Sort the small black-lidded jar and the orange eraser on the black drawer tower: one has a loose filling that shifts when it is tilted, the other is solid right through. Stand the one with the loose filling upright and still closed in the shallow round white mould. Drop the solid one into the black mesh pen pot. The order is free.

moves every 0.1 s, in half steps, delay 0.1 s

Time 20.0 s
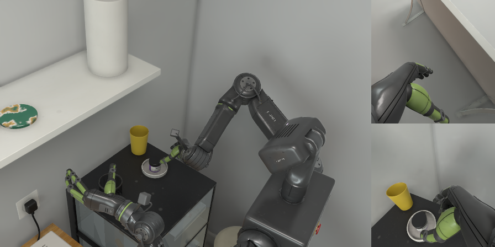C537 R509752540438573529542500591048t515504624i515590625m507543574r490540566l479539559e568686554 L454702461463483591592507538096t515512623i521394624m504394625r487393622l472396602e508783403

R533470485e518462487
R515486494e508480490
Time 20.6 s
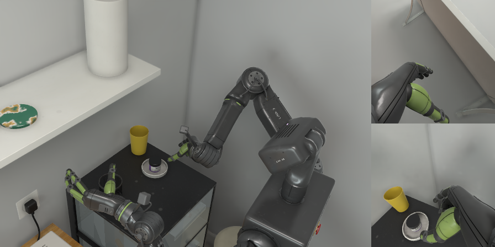C537 R514747537438573529543500590049t515503624i515591625m507543574r490540566l479539559e572679552 L454702461463483591592507538096t515512623i521394624m504394625r487393622l472396602e508783403

hold
hold
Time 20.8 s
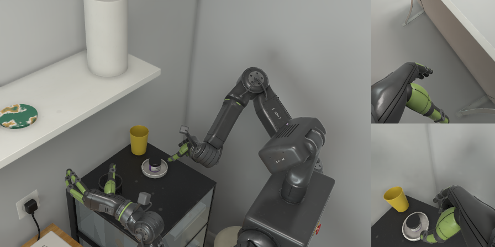C537 R514747537438573529543500590049t515503624i515591625m507543574r490540566l479539559e572679552 L454702461463483591592507538096t515512623i521394624m504394625r487393622l472396602e508783403

hold
hold
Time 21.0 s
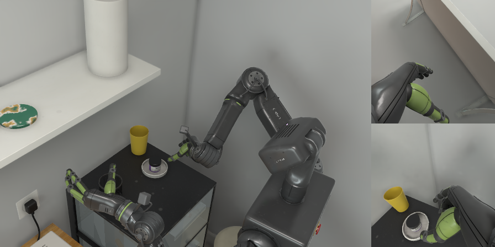C537 R514747537438573529543500590049t515503624i515591625m507543574r490540566l479539559e572679552 L454702461463483591592507538096t515512623i521394624m504394625r487393622l472396602e508783403

hold
hold
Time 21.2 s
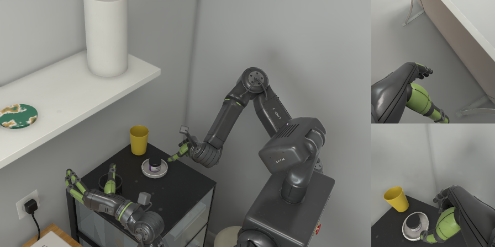C537 R514747537438573529543500590049t515503624i515591625m507543574r490540566l479539559e572679552 L454702461463483591592507538096t515512623i521394624m504394625r487393622l472396602e508783403

done
